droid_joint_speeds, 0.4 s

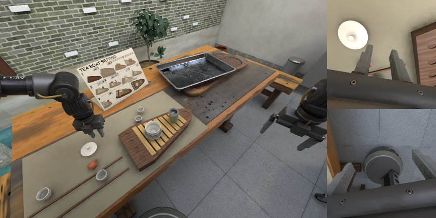R joints 129 64 -127 125 -80 12 2, 400 -431 231, 0 0 -100, -59 -81 0, 110. L joints 102 46 -120 112 -67 0 -17, 471 332 113, 0 0 -100, 15 -99 0, 33. Torso joints 743. Base. Head 1 46. Camera 130 2 659, 69 2 -72, 3 -100 0

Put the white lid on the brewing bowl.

[0.01, 0.00, 0.00, -0.02, -0.01, 0.01, -0.02, 0.00, -0.07, 0.34, -0.17, -0.04, 0.14, -0.13, -0.39, 0.70, -0.005, 0.000, 0.000, 0.000, 0.00, 0.00]
